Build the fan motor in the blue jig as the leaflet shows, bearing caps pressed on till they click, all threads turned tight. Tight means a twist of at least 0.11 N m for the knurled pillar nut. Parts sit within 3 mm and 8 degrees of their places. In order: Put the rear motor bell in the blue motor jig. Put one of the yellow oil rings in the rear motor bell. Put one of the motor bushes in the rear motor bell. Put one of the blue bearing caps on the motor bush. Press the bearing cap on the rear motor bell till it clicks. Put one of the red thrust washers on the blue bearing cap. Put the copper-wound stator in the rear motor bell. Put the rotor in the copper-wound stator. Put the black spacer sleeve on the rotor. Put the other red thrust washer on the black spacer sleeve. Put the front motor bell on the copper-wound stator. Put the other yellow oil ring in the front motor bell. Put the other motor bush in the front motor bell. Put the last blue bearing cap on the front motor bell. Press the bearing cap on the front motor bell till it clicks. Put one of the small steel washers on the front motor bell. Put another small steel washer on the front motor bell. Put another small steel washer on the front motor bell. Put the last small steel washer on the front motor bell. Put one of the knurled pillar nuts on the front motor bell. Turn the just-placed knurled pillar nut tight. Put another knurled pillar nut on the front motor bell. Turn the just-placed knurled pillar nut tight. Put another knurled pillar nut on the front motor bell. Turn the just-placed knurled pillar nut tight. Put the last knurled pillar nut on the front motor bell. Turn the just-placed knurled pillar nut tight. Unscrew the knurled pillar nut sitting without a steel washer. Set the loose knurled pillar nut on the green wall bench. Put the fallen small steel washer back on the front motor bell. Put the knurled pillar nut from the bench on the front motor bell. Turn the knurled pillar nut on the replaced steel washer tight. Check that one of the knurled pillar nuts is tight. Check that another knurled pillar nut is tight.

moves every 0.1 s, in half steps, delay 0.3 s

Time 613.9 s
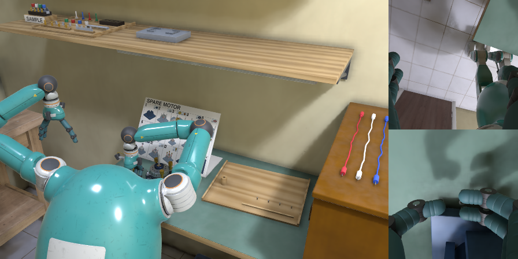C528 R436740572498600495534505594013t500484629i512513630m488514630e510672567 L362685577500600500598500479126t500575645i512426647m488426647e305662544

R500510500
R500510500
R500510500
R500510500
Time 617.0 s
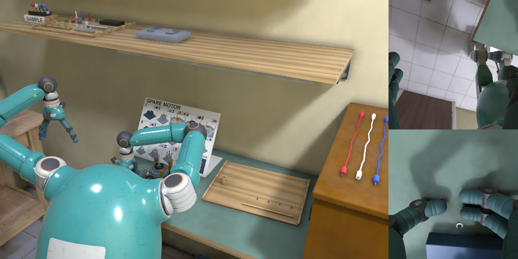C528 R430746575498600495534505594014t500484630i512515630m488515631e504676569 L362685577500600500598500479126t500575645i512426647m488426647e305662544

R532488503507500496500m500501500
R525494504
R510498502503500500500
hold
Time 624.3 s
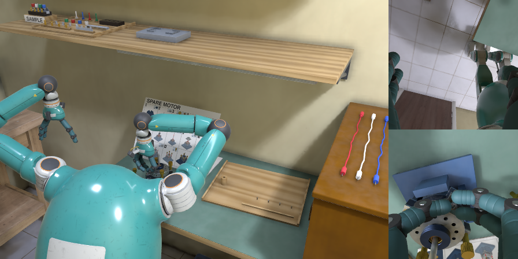C528 R452719565499600500421499561002t500489630i512506630m488509631e527668560 L362685577500600500598500479126t500575645i512426647m488426647e305662544

Rt500501500m500499500
Rt500498500i500502500m500502500
Rt500497500i500503500m500503500
Rt500495500i500506500m500505500
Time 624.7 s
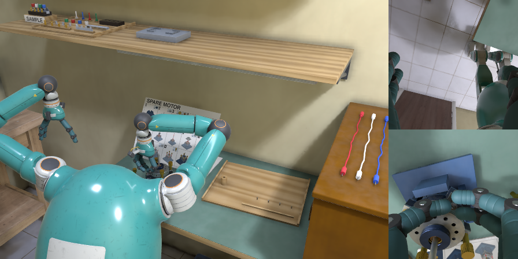C528 R452719565499600501421499561002t500489630i512506630m488510631e527668560 L362685577500600500598500479126t500575645i512426647m488426647e305662544

Rt500497500i500506501
Rm500502500
hold
hold
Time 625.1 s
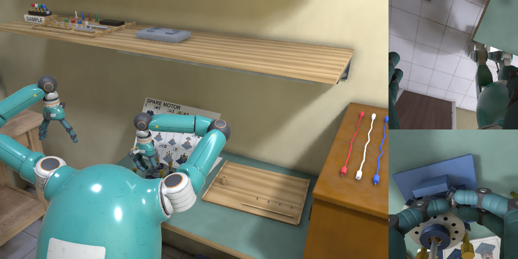C528 R452719565499600501421499561011t500485630i512512630m488514631e527668560 L362685577500600500598500479126t500575645i512426647m488426647e305662544

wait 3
R499480499
R499462499
R500458500
R500466500e499476493
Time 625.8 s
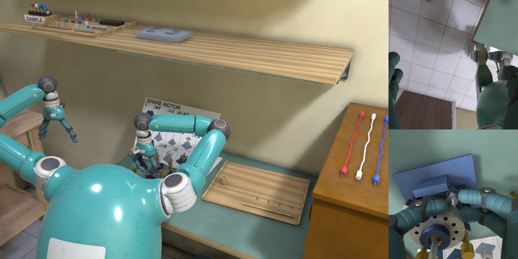C528 R452719565499600500421499561012t500485630i512513631m488514631e526667560 L362685577500600500598500479126t500575645i512426647m488426647e305662544

R500480500
hold
hold
Ri500501500
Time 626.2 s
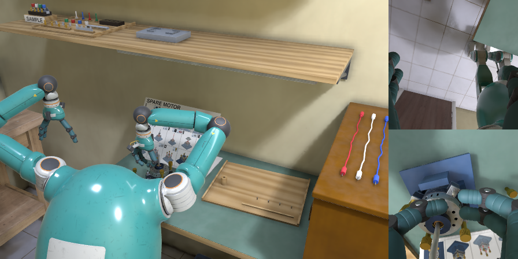C528 R452711565499600501421499561012t500485630i512513631m488514631e526662559 L362685577500600500598500479126t500575645i512426647m488426647e305662544

Rt500493507i500507507m500507506
Rt500475516i500525516m500525515
Rt500455517i500541517m500541517
Rt500453509i500547509m500546509
Rt500467500m500532501
Rt500482497i500521497m500521497
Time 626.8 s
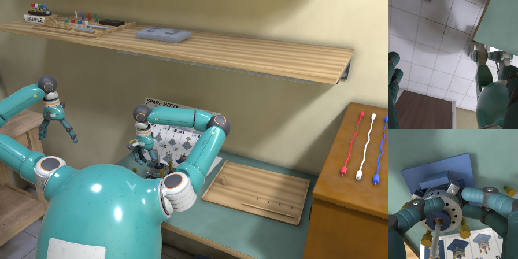C528 R452711565499600501421499561043t500469642i512529643m488529643e526663559 L362685577500600500598500479126t500575645i512426647m488426647e305662544

hold
hold
R499486501t500504499i500497499m500496499
R497474505t500512500i500489500m500488500
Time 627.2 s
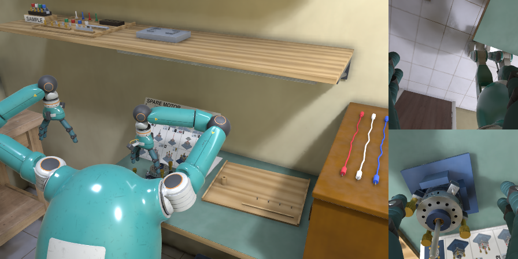C528 R452711565499600501421499561126t500427646i512571648m488571647e526663559 L362685577500600500598500479126t500575645i512426647m488426647e305662544

R491468514500502500500i500489500m500488500
R486472520501504501500t500510500i500489500m500489500
R481478530501506501500t500507500i500490500m500489500
R476486540501508501500t500506500i500490500m500489500
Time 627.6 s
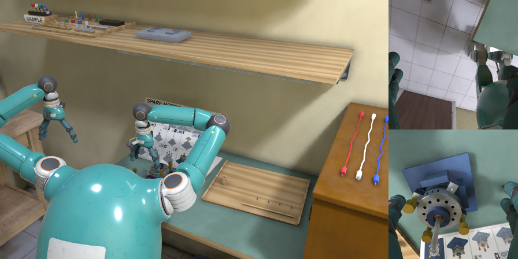C528 R452707566499600501421499562115t500434646i512566647m488565647e524661559 L362685577500600500598500479126t500575645i512426647m488426647e305662544

R472496546501510501500t500505500i500489500m500489500
R470504551501510501500t500506500i500490500m500489500
R469514552503510500500t500507500i500489500m500489500
R469522549503510500500t500508500i500489500m500488500
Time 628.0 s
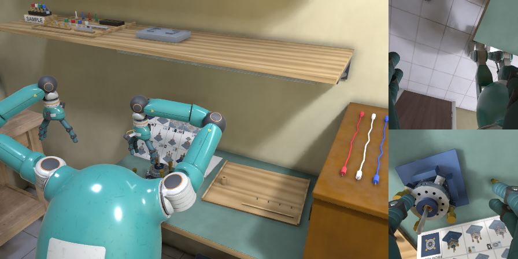C528 R447703574498600501424498565092t500443646i512553647m488551647e519660561 L362685577500600500598500479126t500575645i512426647m488426647e305662544

R470528548501510501500t500509500i500489500m500488500
R473534545501510501500t500509500i500488500m500488500
R475540541501508501500t500509499i500488499m500488499e475516511
R477546537503508500500t500508499i500487499m500488499
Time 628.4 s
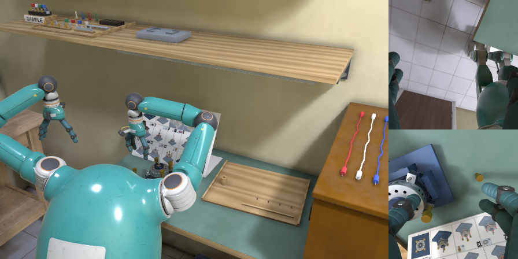C528 R440706585498600502430497571071t500451646i512540647m488538647e511662565 L362685577500600500598500479126t500575645i512426647m488426647e305662544

R481548533503506500500t500511500i500494500m500495500
R486548523501504501500t500512500i500495500m500496500
R491546516t500512500i500496500
R495542510501502501500t500501500i500498500
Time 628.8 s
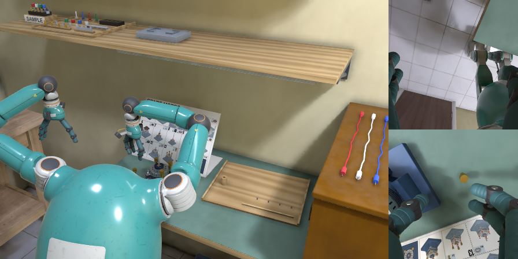C528 R435716593498600503434496575046t500462645i512526646m488524646e505667567 L362685577500600500598500479126t500575645i512426647m488426647e305662544

R497536505t500502499i500495499m500496499
R499532501t500501500i500499500m500501500
R500530500t500505499i500498500m500499500
R500526500
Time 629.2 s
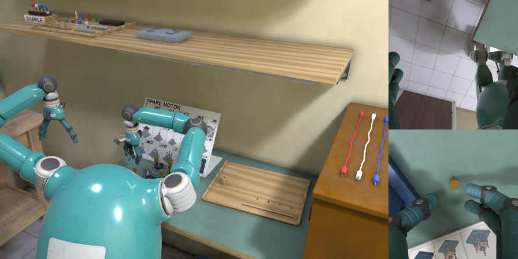C528 R433726597497600504436495577033t500472646i512522646m488521646e504672569 L362685577500600500598500479126t500575645i512426647m488426647e305662544

R500514500t500503500i500501500m500500501
R500504500t500501500i500499500m500499500
Rt500502500i500498500m500498500
Rt500501500i500499500m500499500
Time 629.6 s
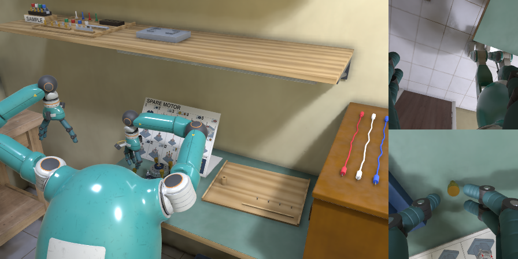C528 R433731597497600504436495577028t500476645i512520646m488521646e505675569 L362685577500600500598500479126t500575645i512426647m488426647e305662544

R500502500t500504499i500498499m500497499
R499514499t500500501i500502500m500501500
R499528499
R500530500t500499501
R500526500
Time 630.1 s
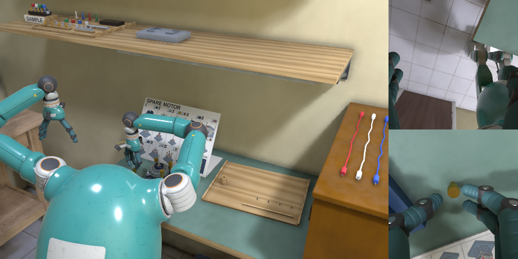C528 R433733597497600504436495577024t500478645i512519646m488519646e505676569 L362685577500600500598500479126t500575645i512426647m488426647e305662544

R500514500
hold
R500500500
Rt500506499i500496500m500496500
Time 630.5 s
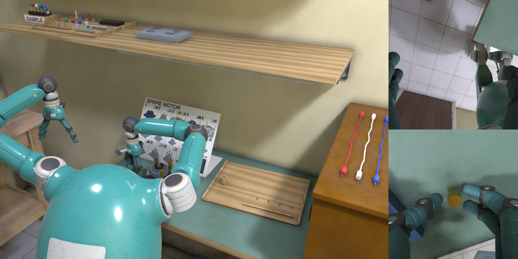C528 R433738597497600503436495577026t500478646i512521646m488520646e505679570 L362685577500600500598500479126t500575645i512426647m488426647e305662544

Rt500506499
Rt500505500i500496500m500496500
Rt500504500i500496500m500496500
Rt500504500i500496500m500496500
Rt500504500i500496500m500496500
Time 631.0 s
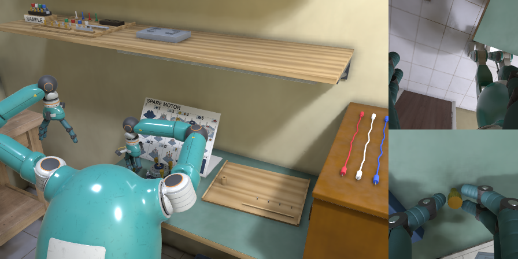C528 R433738597497600504436495577017t500483645i512517646m488517646e505679570 L362685577500600500598500479126t500575645i512426647m488426647e305662544

Rt500499500i500496500m500498500
Rt500499500i500496500m500501500
Ri500496500
Ri500495500
